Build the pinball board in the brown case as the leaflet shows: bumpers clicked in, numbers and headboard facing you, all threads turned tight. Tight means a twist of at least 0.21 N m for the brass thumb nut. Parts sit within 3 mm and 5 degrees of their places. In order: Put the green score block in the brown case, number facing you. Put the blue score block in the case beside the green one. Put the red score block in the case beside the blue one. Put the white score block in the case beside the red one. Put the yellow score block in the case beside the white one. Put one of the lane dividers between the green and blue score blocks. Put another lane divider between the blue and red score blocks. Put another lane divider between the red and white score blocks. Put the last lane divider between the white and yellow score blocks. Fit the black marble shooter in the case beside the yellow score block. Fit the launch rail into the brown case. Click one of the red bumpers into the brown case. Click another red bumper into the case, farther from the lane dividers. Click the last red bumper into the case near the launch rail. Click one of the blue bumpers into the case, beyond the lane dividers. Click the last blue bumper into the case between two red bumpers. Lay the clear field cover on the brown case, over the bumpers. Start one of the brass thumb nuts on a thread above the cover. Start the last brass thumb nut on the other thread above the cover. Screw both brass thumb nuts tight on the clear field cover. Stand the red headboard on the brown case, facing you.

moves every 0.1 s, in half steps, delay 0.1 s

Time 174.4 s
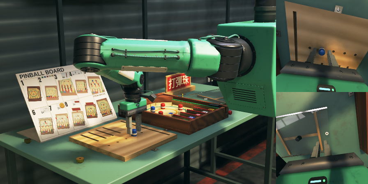C513 R596606752501600500419500442014e684545723 L494625609501600499432500427039e466533528

hold
hold
hold
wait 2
L501492498
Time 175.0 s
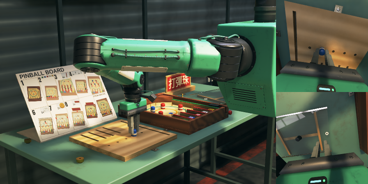C513 R596606752501600500419500442014e684545723 L494625609500600500432500427020e466533528

L501484498
L503468499
L505452503e503474502
L513436516e503464517
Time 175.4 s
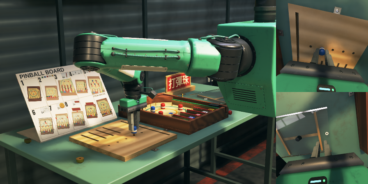C513 R596606752501600500419500442014e684545723 L495621609500600500432500427020e466532527

L523432534
L539446561
L553466583
L564484600e511486629
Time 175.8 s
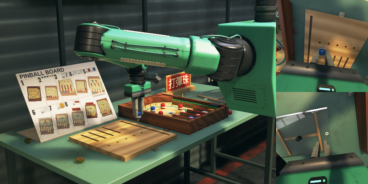C513 R596606752501600500419500442014e684545723 L501609619500600499432500427020e466525534

L567494606e519490635
L568498607e526502632
L570498608e533506627
L570498608e541506623
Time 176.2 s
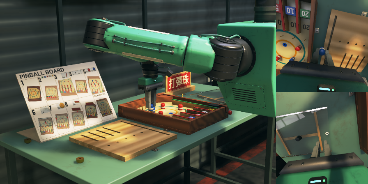C513 R596606752501600499419500442014e684545723 L515608642501600499432499427020e470523561

L570500608e547514617
L568506607e555520616
L565516605e562524610
L555538591
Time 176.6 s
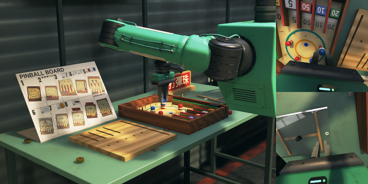C513 R596606752501600500419500442014e684545723 L530609665501600499432500427020e480525586

L544556572
L526552544
L515532522
L503512507
